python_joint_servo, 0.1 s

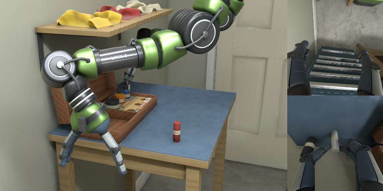R joints 1 21 57 -43 -56 -75, 680 -283 61, 38 7 -92, -18 98 0, 20, tips 0 -19 145, 12 19 147, -12 18 147. L joints 41 32 54 -28 -115 -46, 442 593 125, 0 0 -100, -100 0 0, 126, tips 0 75 145, 12 -74 147, -12 -74 147. Torso joints 789. Base. Camera 92 1270 559, 30 -90 -33, -95 -31 0
right.servo_j([0.019, 0.373, 0.991, -0.755, -0.981, -1.309])
right.gripper.move(0.020)
right.move_thumb(0.000, -0.019, 0.145)
right.move_index(0.012, 0.019, 0.147)
right.move_middle(-0.012, 0.018, 0.147)
left.servo_j([0.712, 0.557, 0.941, -0.483, -2.014, -0.806])
left.gripper.move(0.126)
left.move_thumb(0.000, 0.075, 0.145)
left.move_index(0.012, -0.074, 0.147)
left.move_middle(-0.012, -0.074, 0.147)
torso.move(0.789)
base.move(0.000, 0.000, 0.000)

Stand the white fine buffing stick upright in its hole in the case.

right.servo_j([0.020, 0.374, 0.989, -0.755, -0.980, -1.309])
right.gripper.move(0.011)
right.move_thumb(0.000, -0.014, 0.146)
right.move_index(0.012, 0.014, 0.147)
right.move_middle(-0.012, 0.012, 0.147)
left.servo_j([0.712, 0.557, 0.940, -0.483, -2.013, -0.806])
